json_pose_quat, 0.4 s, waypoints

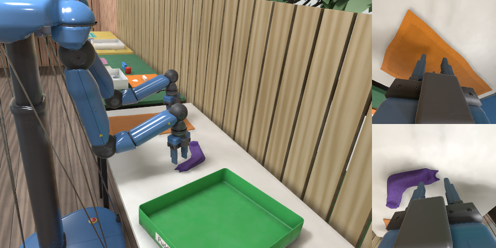R 468 -188 846, 8 1 -100, -88 -46 -8, 50. L 554 217 871, 8 0 -100, -82 -56 -6, 40. Base. Camera 86 -1263 1557, 32 85 -43, 95 -32 7
{"right": {"position": [0.468, -0.188, 0.846], "rotation": [0.025, -0.855, 0.518, -0.031], "gripper": 0.050}, "left": {"position": [0.554, 0.217, 0.871], "rotation": [0.017, -0.883, 0.468, -0.034], "gripper": 0.040}, "base": [0.000, 0.000, 0.000]}

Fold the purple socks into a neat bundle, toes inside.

{"right": {"position": [0.468, -0.189, 0.795], "rotation": [0.023, -0.855, 0.518, -0.014]}, "left": {"position": [0.554, 0.216, 0.871], "rotation": [0.018, -0.884, 0.467, -0.034]}}
